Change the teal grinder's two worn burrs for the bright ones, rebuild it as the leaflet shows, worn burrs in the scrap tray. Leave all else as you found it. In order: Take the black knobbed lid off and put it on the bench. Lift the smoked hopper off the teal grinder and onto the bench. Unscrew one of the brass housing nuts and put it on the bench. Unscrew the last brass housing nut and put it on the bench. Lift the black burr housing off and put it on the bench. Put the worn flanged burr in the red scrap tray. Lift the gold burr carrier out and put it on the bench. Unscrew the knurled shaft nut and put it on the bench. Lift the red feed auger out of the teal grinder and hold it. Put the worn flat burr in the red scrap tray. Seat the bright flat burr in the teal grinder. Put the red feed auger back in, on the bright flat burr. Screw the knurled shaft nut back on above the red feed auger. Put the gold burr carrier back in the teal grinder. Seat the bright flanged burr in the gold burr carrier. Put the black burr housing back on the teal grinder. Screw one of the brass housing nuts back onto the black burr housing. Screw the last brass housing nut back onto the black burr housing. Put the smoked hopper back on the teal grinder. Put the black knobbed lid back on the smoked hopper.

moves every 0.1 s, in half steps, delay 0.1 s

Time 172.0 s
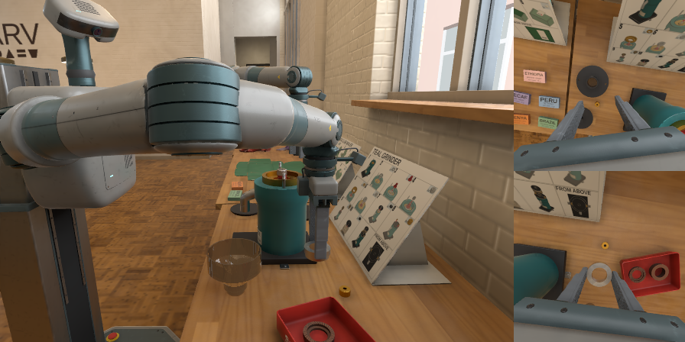C514 R532582408501600500501500400057e481504340 L535557523499600499528500404074e472484579

R491354520e496430520 L509640541501530498500
R489354526e497428527 L505644528501528498500
R485358535e498428534 L503644519501526498500
R482364547e503430545 L500640511500524500500
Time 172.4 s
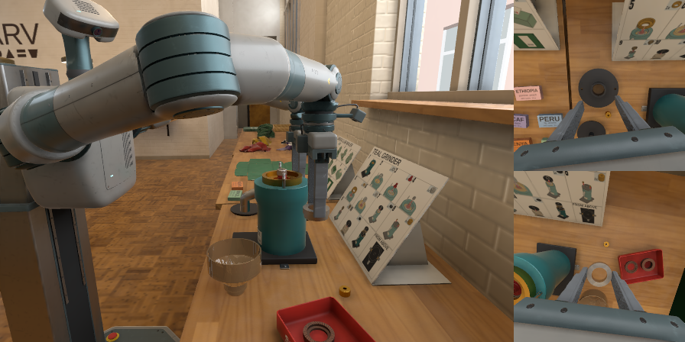C514 R531560411500600500501500400057e479492342 L537579530499600500513500401074e472496584

R475380568e509436556 L498620506500520500500
R469400589e516442570 L497594503501516498500
R462432610e522454581 L498558499
R457462625e529468591
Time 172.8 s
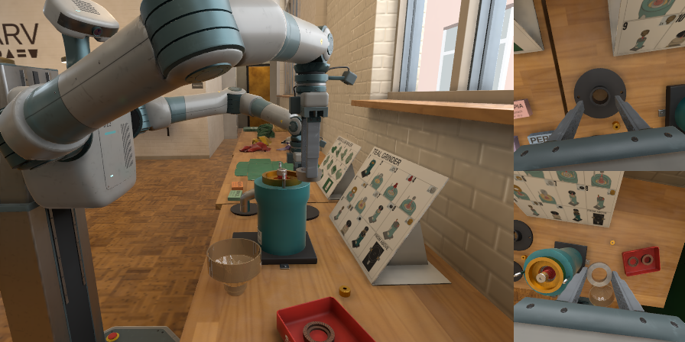C514 R528542422500600500501500400057e480481349 L537597531499600500502500400074e474506584

R454482633e530476598
R454494637
R455504635 L498498499500500500500
R456514627
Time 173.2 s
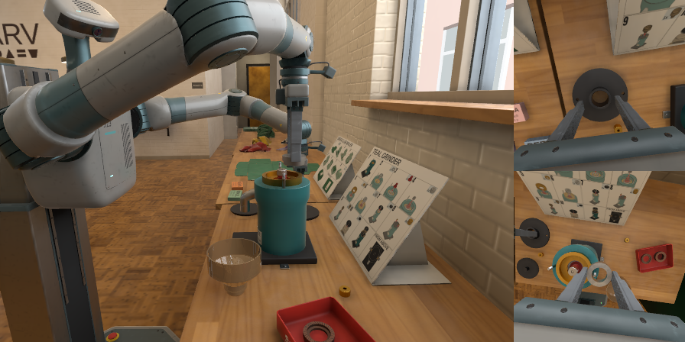C514 R521539442500600500501500400057e484476363 L537600531500600500501500400074e475507583

R465528598
R476538566 L498498499
R486532533
R493520512
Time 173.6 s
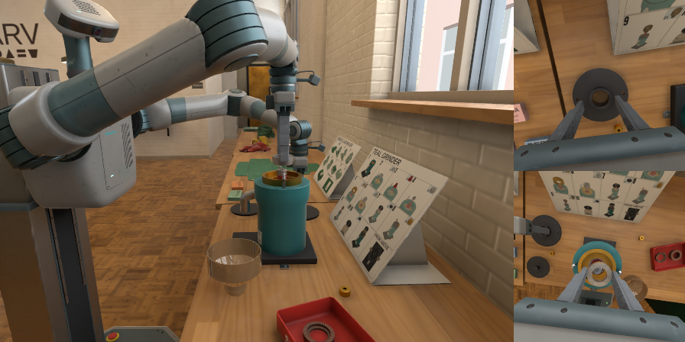C514 R517544458500600500501500400057e488476376 L537600531500600500501500400074e475507583

hold
hold
hold
hold
hold
